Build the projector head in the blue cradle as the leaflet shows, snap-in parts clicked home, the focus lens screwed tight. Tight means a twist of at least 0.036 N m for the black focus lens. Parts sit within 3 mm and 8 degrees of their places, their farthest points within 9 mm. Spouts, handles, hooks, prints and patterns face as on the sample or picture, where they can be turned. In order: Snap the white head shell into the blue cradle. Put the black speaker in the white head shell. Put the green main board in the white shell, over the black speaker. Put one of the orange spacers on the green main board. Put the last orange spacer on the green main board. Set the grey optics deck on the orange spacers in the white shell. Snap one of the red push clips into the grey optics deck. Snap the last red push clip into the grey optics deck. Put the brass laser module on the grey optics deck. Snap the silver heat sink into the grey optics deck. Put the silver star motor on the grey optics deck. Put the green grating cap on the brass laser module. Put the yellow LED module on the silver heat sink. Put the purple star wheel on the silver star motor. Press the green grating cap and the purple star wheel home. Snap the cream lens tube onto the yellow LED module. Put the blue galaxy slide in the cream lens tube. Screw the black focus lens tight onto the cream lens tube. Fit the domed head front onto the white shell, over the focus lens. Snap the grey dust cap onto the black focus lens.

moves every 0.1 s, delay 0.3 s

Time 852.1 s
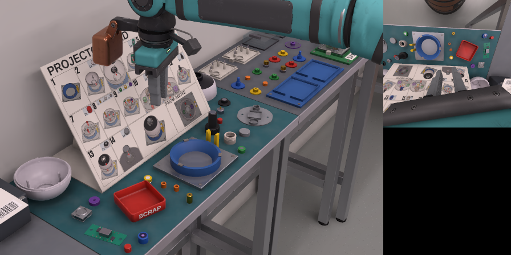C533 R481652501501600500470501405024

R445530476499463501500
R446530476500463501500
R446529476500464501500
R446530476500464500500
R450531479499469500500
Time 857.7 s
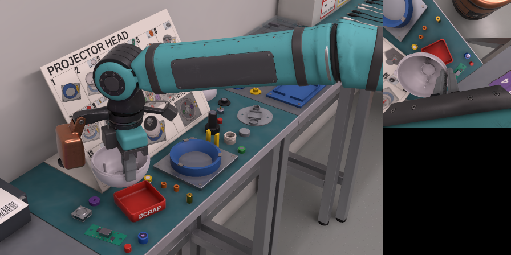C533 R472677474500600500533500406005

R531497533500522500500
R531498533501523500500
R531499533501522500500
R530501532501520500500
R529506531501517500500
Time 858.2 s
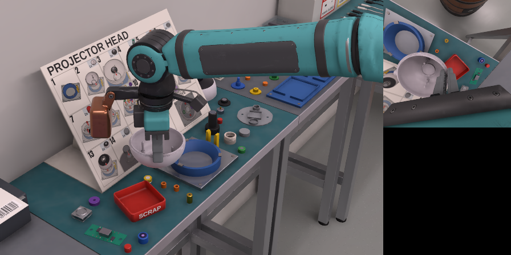C533 R484676487500600499503499400005

R524510525500513500500
R517512517
R509510509
R504505503501501499500
hold
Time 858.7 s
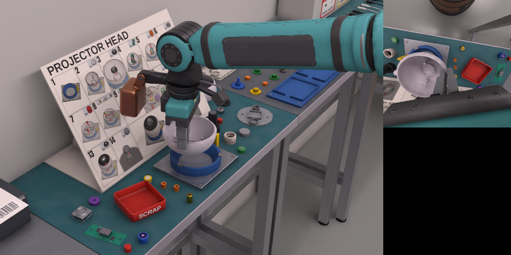C533 R497678501500600500474500403005

hold
hold
R500503500
R500507501
R500511501
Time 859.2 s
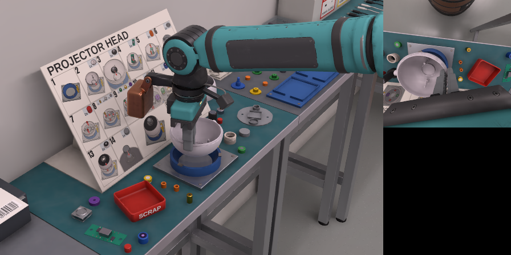C533 R499681503500600500471500404005

R500512501
R501511500
R501511500
R501509499
R501508500
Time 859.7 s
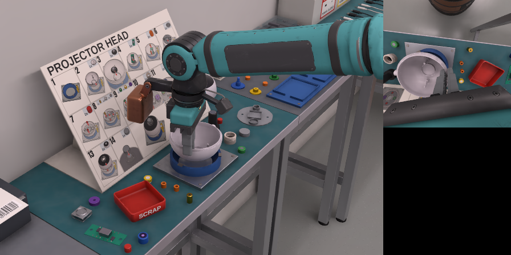C533 R499685503500600500471500404005

R500505500
R501502500
hold
hold
R501499500500501501511
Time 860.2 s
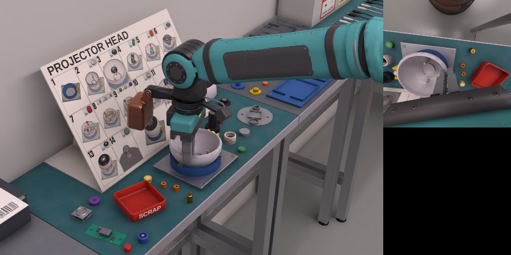C533 R499689503500600500471500404005

hold
hold
hold
R501496499
R501490499
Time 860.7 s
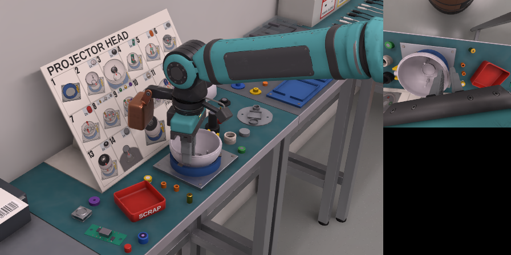C533 R499689503500600500470500405016

R502484502
R503481509
R506488519500500500484
R509502529
R510519532
R509531529
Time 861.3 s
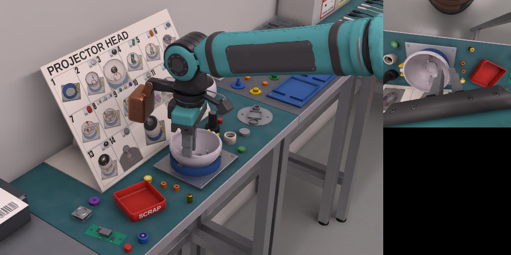C533 R499684505500600500470500404014

R506533520
R504529510
R502520504
R502513500
R501510500
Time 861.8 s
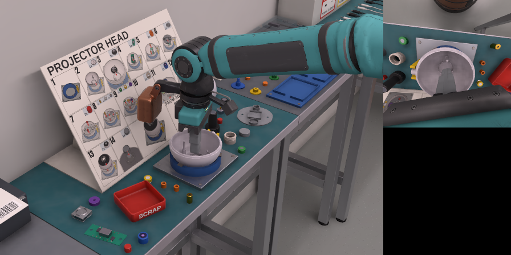C533 R503694517500600500470500405000

R500510499
R500511499
R500515499
R500517500
hold
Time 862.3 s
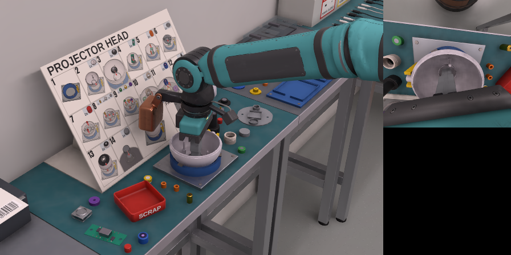C533 R503699517500600500470500405000

R500512500
R500505500
R500502500
R500501500
hold
hold
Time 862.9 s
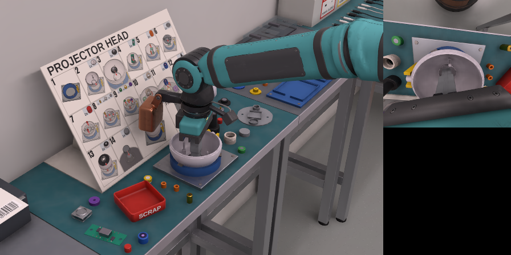C533 R503699517500600500470500405000

R500495500
R501489500
R503477503500501500500
R505467507500503500530
R508464514500505500500
R512467520500507500500
R516472528500509500500
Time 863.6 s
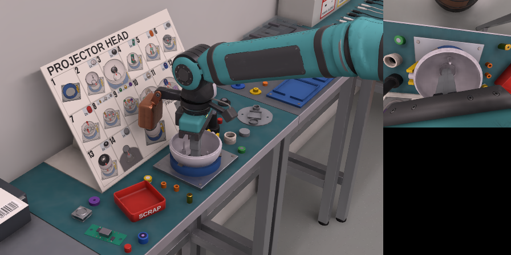C533 R503696517500600500470500405000

R520476536501510500500
R524481544501512500500
R527485550500513500500
R529489554500514500500
R531492557500515500500
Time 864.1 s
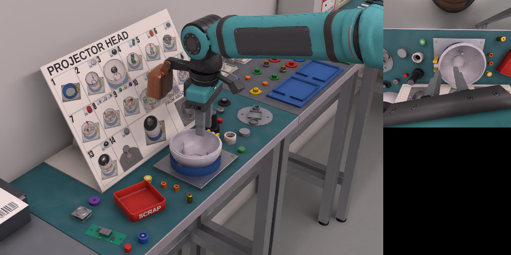C533 R508683527500600500460500408030

R531493558501515500500
R532493558501515499500
R531493558501514499500
R530493558500513499500
R526493557500511500500
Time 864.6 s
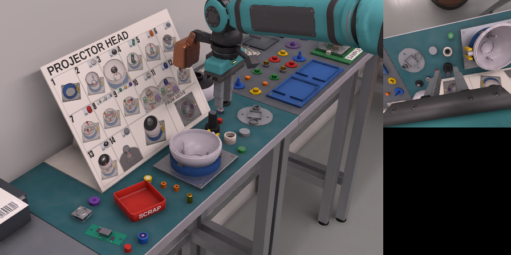C533 R521678550499600499441499419030

R520493554501507500500
R509495546
R497496536501501499500
R484500524
R476506515
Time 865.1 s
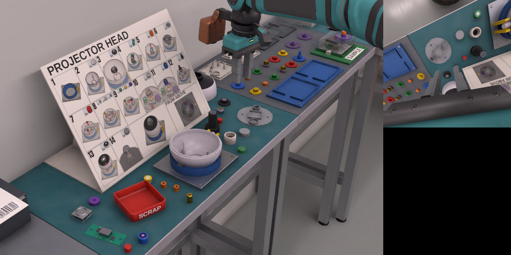C533 R534676575499600499427499431030

R475519508
R479532505
R486543503
R492545501
R496536500
